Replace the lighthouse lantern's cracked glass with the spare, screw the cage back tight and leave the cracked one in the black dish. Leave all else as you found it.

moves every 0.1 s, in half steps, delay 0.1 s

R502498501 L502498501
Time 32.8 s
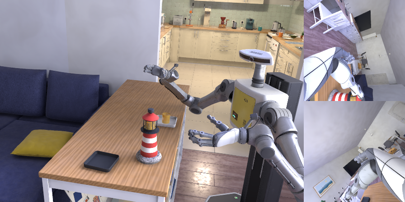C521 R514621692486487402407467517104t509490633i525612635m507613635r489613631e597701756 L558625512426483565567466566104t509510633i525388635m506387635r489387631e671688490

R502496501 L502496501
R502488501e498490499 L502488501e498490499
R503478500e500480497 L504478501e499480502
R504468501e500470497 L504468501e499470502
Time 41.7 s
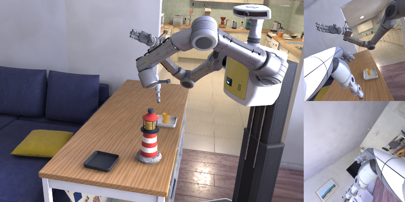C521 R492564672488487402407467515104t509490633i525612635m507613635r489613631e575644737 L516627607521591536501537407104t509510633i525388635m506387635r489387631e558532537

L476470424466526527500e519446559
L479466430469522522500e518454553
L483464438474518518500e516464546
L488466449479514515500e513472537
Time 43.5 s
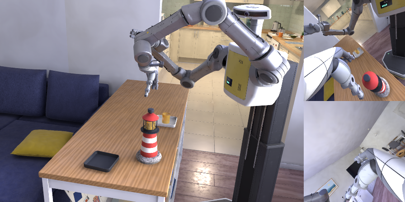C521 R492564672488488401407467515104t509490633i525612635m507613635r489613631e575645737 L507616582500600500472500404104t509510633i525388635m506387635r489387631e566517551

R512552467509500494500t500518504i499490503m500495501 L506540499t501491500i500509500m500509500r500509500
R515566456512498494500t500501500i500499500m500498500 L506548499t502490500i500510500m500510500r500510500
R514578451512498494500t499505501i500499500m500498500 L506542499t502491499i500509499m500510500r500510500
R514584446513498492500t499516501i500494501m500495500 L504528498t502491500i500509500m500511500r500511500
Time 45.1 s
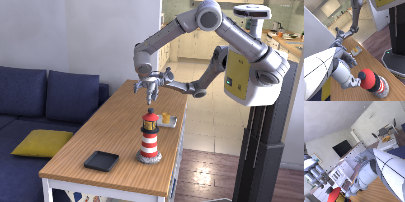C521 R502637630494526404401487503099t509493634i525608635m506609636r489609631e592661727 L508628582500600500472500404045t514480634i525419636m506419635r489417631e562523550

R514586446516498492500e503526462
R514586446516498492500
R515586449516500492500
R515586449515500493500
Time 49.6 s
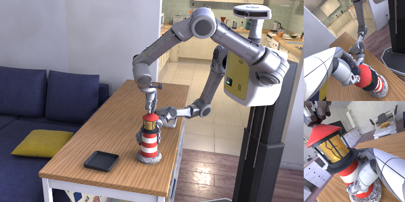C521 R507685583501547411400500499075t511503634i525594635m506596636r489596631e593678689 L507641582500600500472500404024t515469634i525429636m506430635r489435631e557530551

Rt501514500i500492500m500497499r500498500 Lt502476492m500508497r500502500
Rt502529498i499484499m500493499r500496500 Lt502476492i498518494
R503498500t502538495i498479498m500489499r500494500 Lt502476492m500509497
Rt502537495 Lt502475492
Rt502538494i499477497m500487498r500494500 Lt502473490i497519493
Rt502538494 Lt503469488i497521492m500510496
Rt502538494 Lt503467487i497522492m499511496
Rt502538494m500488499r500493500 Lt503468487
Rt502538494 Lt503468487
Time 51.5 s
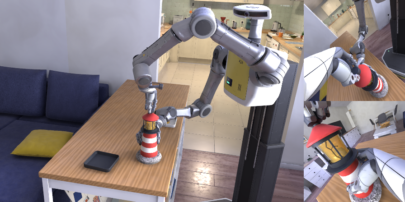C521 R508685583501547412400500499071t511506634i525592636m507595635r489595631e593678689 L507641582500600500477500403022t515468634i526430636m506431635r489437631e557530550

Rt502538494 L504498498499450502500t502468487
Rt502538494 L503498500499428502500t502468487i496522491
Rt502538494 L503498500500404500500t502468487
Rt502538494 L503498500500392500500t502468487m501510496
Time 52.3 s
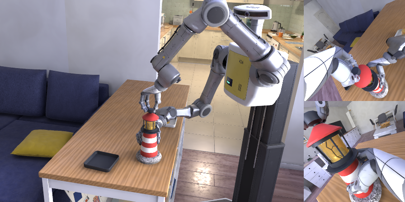C521 R508685583501547412400500499071t511506634i525592635m507595635r489595631e593678689 L508640582500600500590500456022t515469634i525431636m507432635r489437631e566518542

Rt502538494 L501498498500390500500t502467487
Rt502538494 L501498498499392502500t502467487
Rt502538494 L502498501497392500500t502467487e478514575
Rt502538494 L500498500497392500500t502467487
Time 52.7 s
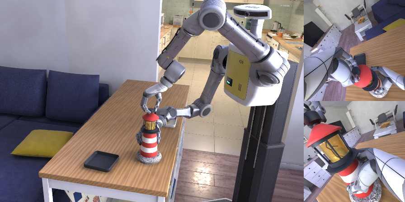C521 R508685583501547412400500499071t511506634i525592635m507595635r489595631e593678689 L508640582500600500593500536022t515469634i525431636m507431635r489437631e563521549

Rt502538494 L501498498499390502500t502467487
Rt502538494r501494500 L501498498500390500500t502467487e471540553
Rt502538494 L500498497500392500500t502467487
Rt502538494 L500498497500392500500t502467487
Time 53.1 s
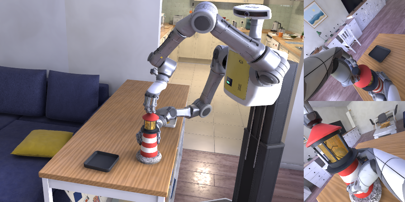C521 R508685583501547412400500499071t511506634i525592635m507595635r489595631e593678689 L508640582500600500536500593022t515469634i525431636m507432635r489437631e558528561

Rt502538494 L500498497500392500500t502467487e463572500
Rt502538494r500494500 L500498497500392500500t502467487e460584481
Rt502538494 L501498496500392500500t502467487
Rt502539494 L501500496500392500500t502467487
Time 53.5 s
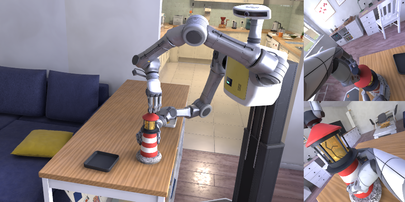C521 R508685583501547412400501499071t511505634i525591635m507595635r489595631e593678689 L508640583500600500457500590022t515469634i525431636m507431635r489437631e550543560

Rt502539494 L502500497500390500500t502467487
Rt502539494 L501498496502390501500t502467487
Rt502539494 L501500496502392501500t502467487e490546453
Rt502539494 L502500497502390501500t502467487e494544434
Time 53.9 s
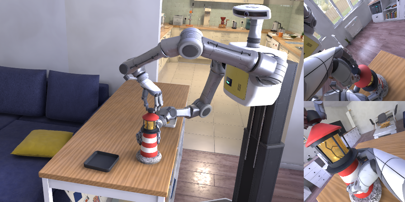C521 R508685583501547412400500499071t511505634i525592635m507595635r489595631e593678689 L508640583500600500405500530022t515469634i525431636m507431635r489437631e547553552

Rt502539494 L502500497502390501500t502467487
Rt502539494 L502500494502390501500t502467487
Rt502539494 L502498497502390501500t502467487
Rt502539494 L502500497502390501500t502467487
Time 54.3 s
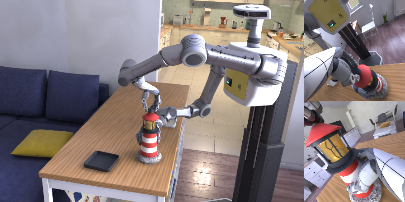C521 R508685583501547412400500499071t511505634i525592635m507595635r489595631e593678689 L508640583500600499413500451022t515469634i525431636m506431635r489437631e550556533

Rt502539494 L504500495502390501500t502467487
Rt502539494 L502498497502388501500t502467487e548466414
Rt502539494 L502500497502388504500t502467487
Rt502539494 L502500497502388504500t502467487
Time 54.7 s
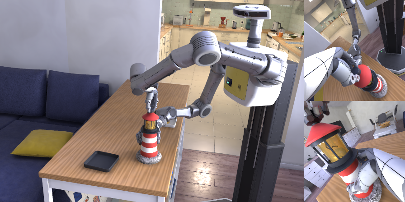C521 R508685583501547412400500499071t511506634i525592635m507595635r489595631e593678689 L508640583501600499477499403022t515469634i525431636m506431635r489437631e559548515

Rt502539494 L502498497500388503500t502467487
Rt502539494 L501498498500390503500t502467487
Rt502539494 L503498500500390503500t502467487
Rt502539494 L503498500500390503500t502467487
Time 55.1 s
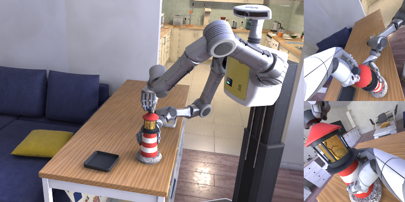C521 R508685583501547412400500499071t511506634i525592635m507595635r489595631e593678689 L508640582502600500557499418022t515469634i525431636m506431635r489437631e567536511

Rt502539494 L502498501498390503500t502467487e499442563
Rt502539494 L499498502498392503500t502467487e487462565
Rt502539494 L500498500496390502500t502467487e477492552
Rt502538494 L501498498496390502500t502467487m500508497e466522540
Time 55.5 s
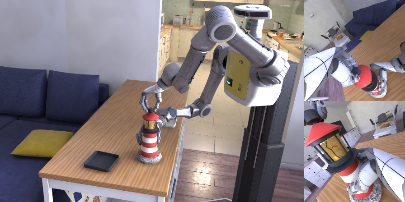C521 R508685583501547412400500499071t511506634i525592635m507595635r489595631e593678689 L508640583501600502599499485022t515469634i525431636m506432635r489437631e566528522

Rt502538494 L502500497494390501500t502467487e461520561
Rt502539494 L501500498494390501500t502467487
Rt502539494 L500498500494390501500t502467487e467498610
Rt502538494 L500498500494390501500t502467487
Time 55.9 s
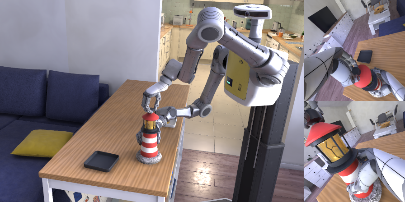C521 R508685583501547412400500499071t511506634i525592635m507595635r489595631e593678689 L508640582500600502578498563022t515469634i525431636m506432635r489437631e559530538

Rt502538494 L501498498496390499500t502467487
Rt502538494 L501498498496402499500t502467487e479518584
Rt502539494 L501500498496426499500t502467487e487514569
Rt502539494m499489499 L501500498497454498500t501467487
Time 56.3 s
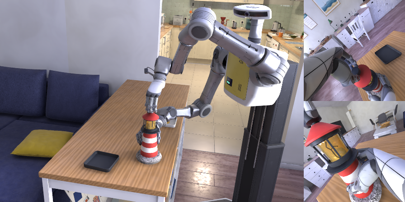C521 R508685583501547412400500499071t511506634i525592635m507595635r489595631e593678689 L508640583499600501519499598022t515469634i525431636m506431635r489437631e556532554

Rt502539494 L500500497498480499500t501467487
Rt502539494 L501500496t501467487
Rt502539494 Lt501467487
Rt502539494 Lt501467487
Rt502539494 L501500498498500499500t500483495i499511497m500504499
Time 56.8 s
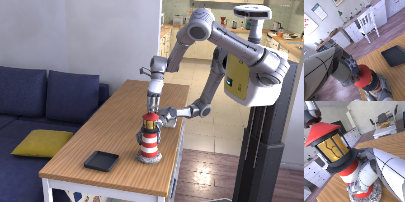C521 R508685583501547412400500499071t511506634i525592635m506595635r489595631e593678689 L508640583500600501510499600022t515469634i525431636m506431635r489437631e555533556

Rt502539494 Lt500501500i500501500m500501500
Rt502539494 Li500499500m500499500r500499500
Rt502539494
Rt502539494 Lt500500499i499499500m500499500r500498500
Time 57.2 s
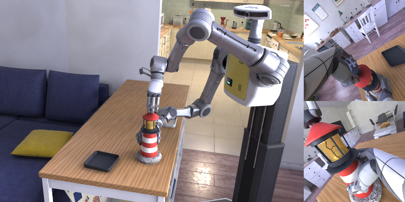C521 R508685583501547412400500499071t511506634i525592635m506595635r489595631e593678689 L508640583500600501509499600026t515471634i525428636m506430635r489436631e555533556

Rt502539494 Lt500501500m500499500r500498500
Rt502539494 L502498497t499504500i500495500m500495500r500495500
Rt502539494 Lt499507500i500491499m500490500r500489500
Rt502539494 Lt499506500i500493499r500489500
Rt502539494m500489499 Lt500503500m500497500r500491500
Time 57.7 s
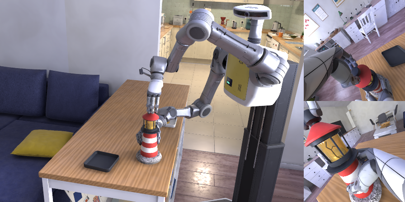C521 R508685583501547412400500499071t511505634i525592635m506595635r489595631e593678689 L508640582500600500510500600039t514477634i525422635m506422635r489427631e555533556

Rt502539494 Li500500501r500495500
Rt502539494 Li500501500
Rt502539494 L501498498500512500500t500499500
Rt502539494 L501498498500534500500
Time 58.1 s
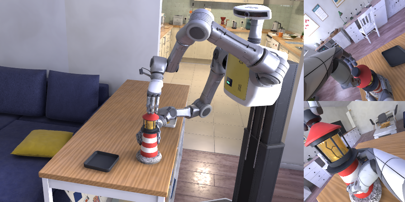C521 R508685583501547412400500499071t511505634i525592635m506595635r489595631e593678689 L508640582500600500511500599041t514478634i525421635m506421635r489420631e555533556

Rt502539494 L501498498499560502500
Rt502539494 L502498497500586503500e517476453
Rt502539494 L504498498502602501500
Rt502539494 L506498499501606498500
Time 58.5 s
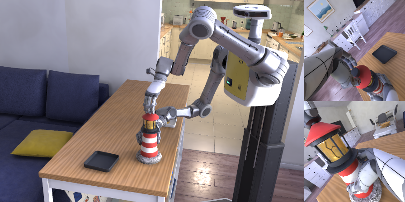C521 R508685583501547412400500499071t511506634i525592635m506595635r489595631e593678689 L507640582500600499559501581040t514478634i525421635m506421635r489420631e558528546

Rt502539494 L506500499503606500500e522504398
Rt502539494 L504500498503608500500
Rt502539494 L504498498503608500500
Rt502539494 L504498498504606501500e532544377
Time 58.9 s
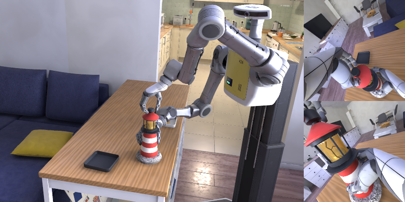C521 R508685583501547412400500499071t511505634i525592635m506595635r489595631e593678689 L508640583501600499599499514040t514478634i525421635m506421635r489420631e563530524

Rt502539494 L502498497504608501500
Rt502539494 L501498496504608501500
Rt502539494 L501498498503608500500
Rt502539494 L500498500503608500500
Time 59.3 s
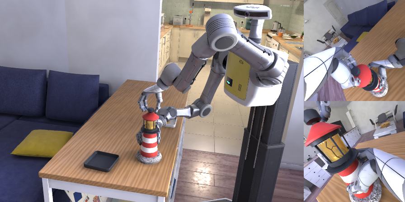C521 R508685583501547412400500499071t511506634i525592635m506595635r489595631e593678689 L508640582500600499579499439040t514478634i525421635m506421635r489420631e568534512

Rt502539494 L500496500503606500500e479506529
Rt502539494 L500496500503606500500
Rt502539494 L502500497501606498500e456556523
Rt502539494 L501498498501608498500e451584514
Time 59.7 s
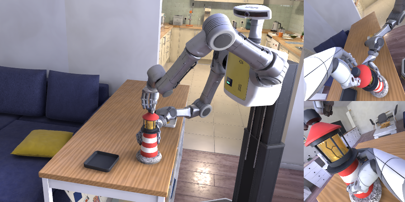C521 R508685583501547412400500499071t511506634i525592635m506595635r489595631e593678689 L508640583499600500511500401040t514478634i525421635m506421635r489420631e562538517

Rt502539494 L501502496500608497500e448586531
Rt502539494 L502500497500606497500e447576553
Rt502539494 L502498501498606499500
Rt502539494 L502500501498606499500
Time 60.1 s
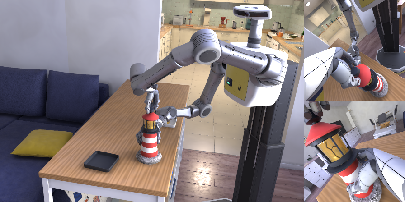C521 R508685583501547412400500499071t511505634i525591635m506595635r489595631e593678689 L508640582499600501436500423040t514478634i525421635m506421635r489420631e553553526

Rt502539494 L502500501497608498500
Rt502539494 L500498503496608499500
Rt502539494 L502496504497608500500
Rt502539494 L503498502497606500500
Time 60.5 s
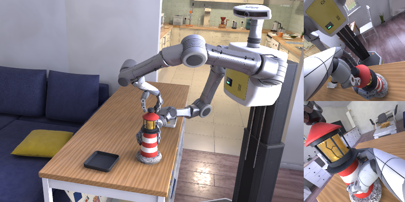C521 R508685583501547412400500499071t511505634i525591635m507595635r489595631e593678689 L508640582499600501400500494040t514478634i525421635m506421635r489420631e547557544

Rt502539494 L503498500497606500500e497478572
Rt502539494 L503498500497608500500
Rt502539494 L503496502497608500500
Rt502539494 L502496501497608500500
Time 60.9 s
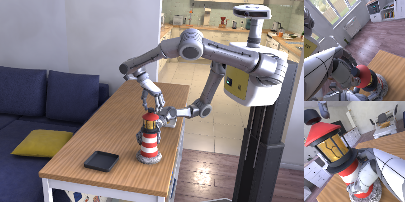C521 R508685583501547412400500499071t511505634i525592635m507595635r489595631e593678689 L508640582500600501426499567040t514478634i525421635m506421635r489420631e548549555

Rt502539494 L503496500497606500500
Rt502539494 L503496500499606502500e521446505
Rt502539494 L503496500500608500500
Rt502539494 L503496500500608500500
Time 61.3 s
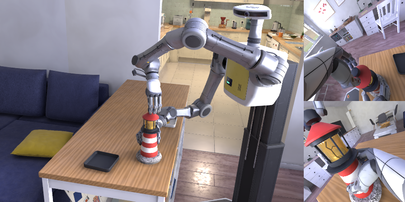C521 R508685583501547411400500499071t511506634i525592635m507595635r489595631e593678689 L508640582500600500497500600040t514478634i525421635m506421635r489420631e553537555

Rt502539494 L503498500500608500500e527452470
Rt502539494 L503498500500608500500
Rt502539494 L504496501502606501500
Rt502539494 L504496501502606501500
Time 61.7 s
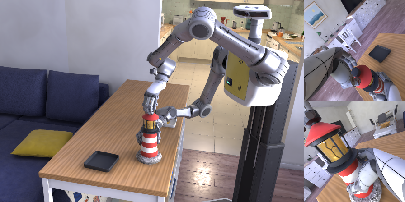C521 R508685583501547412400500499071t511506634i525592635m507595635r489595631e593678689 L508640582501600499570500571040t514478634i525421635m506421635r489420631e559528546

Rt502539494 L503496500502608501500e526484423
Rt501539494 L503498500502608501500
Rt501539494 L503498500502598501500
Rt501539494 L504498498502580501500e519500450
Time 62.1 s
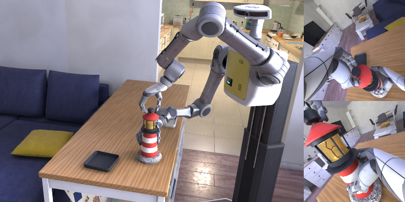C521 R508685583501547412400500499071t511506634i525592635m507595635r489595631e593677689 L508640582501600499600499499040t514478634i525421635m506421635r489420631e564526530

Rt501539494 L506500499503568500500
Rt501539494 L501498506504560501500e507462559
Rt501539494 L496496505503548502500e503442636
Rt501539494 L499492502502538501500e501460622
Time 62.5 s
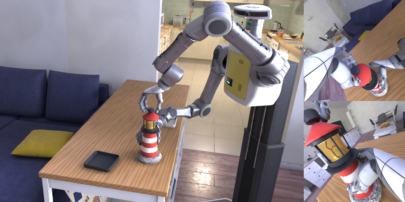C521 R508685583501547412400500499071t511505634i525591635m506595635r489595631e593678689 L507640582499600500588500452040t514478634i525421635m506421635r489420631e566518541

Rt501539494 L506496499500534497500e496488566
Rt501539494 L504498495500534500500
Rt501539494 L504500495500534500500
Rt501539494 L504500498500538500500e489514502
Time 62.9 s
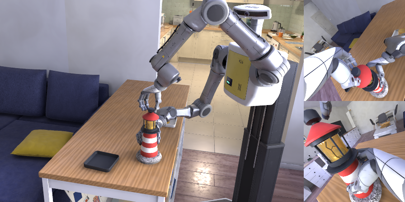C521 R508685583501547412400500499071t511505634i525591635m506595635r489595631e593677689 L508640582500600500572500430040t514478634i525421635m506421635r489420631e566517548

Rt501539494 L502498501500564500500
Rt501539494 L502498501500590500500
Rt501539494 L501500498500604500500
Rt501539494 L501500498500604500500
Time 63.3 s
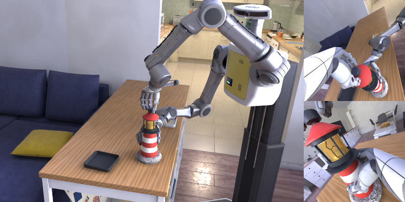C521 R508685583501547412400500499071t511505634i525591635m506595635r489595631e593677689 L508640582500600500525500403040t514478634i525421635m506421635r489420631e561523548

Rt501539494 L501500498500584500500e468550521
Rt501539494 L503498500500558500500
Rt501539494 L503498502500532500500
Rt501539494
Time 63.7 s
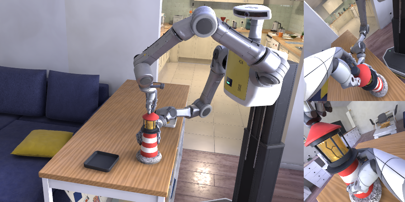C521 R508685583501547412400500499071t511505634i525591635m507595635r489595631e593678689 L508640582500600500470500405040t514478634i525421635m506421635r489420631e557530551

Rt501539494
Rt501539494
Rt501539494
Rt501539494
Rt501539494 L503498502
Rt501539494
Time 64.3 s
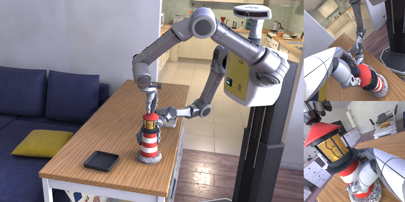C521 R508685583501547412400500499071t511505634i525591635m507595635r489595631e593678689 L508640582500600500468500405040t514478634i525421635m506421635r489420631e557530551

Rt501539494 L503498502
Rt501539494
Rt501539494
Rt501539494
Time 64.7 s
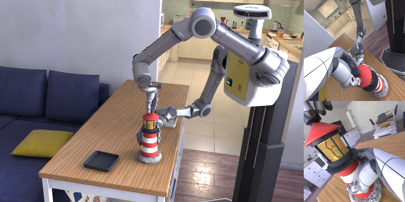C521 R508685583501547412400500499071t511505634i525591635m507595635r489595631e593678689 L508640583500600500468500405040t514478634i525421635m506421635r489420631e557530551

Rt501539494 Lt500498500i500503500m500503500r500504500
Rt501539494 L503496500t501496500i500504500m500505500r500505500
Rt501539494 Li500504500r500505500
Rt501539494 Lt501497500i500504500m500505500r500505500
Rt501539494 Lt500497500i500504500m500505500r500505500
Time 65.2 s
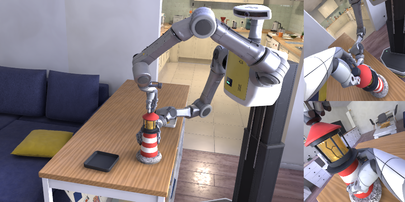C521 R508685583501547412400500499071t511505634i525591635m507595635r489595631e593678689 L508640583500600500468500405031t515474634i525426635m506427635r489426631e557530551

Rt501539494 Lt500497500i500504500m500505500r500505500
Rt501539494 Lt500497500i500504500m500505500r500505500
Rt501539494 Lt500501500i500504500m501500500r500505500
Rt501539494 Lt500496499i500502499m500501499
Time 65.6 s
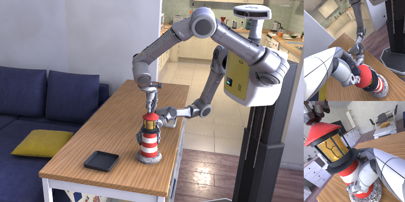C521 R508685583501547412400500499071t511505634i525591635m507595635r489595631e593678689 L508640583500600500468500405026t515473634i525430636m506430636r489433631e557530551

Rt501539494 Lt501487497i499505498m500503498
Rt501539494 Lt502481495i499508497m500505498
Rt501539494 Lt501486497i499507498m500504499
Rt501539494 L503498500500488500500t501487497m500505499
Rt501539494 L503498500500468500500t501487497
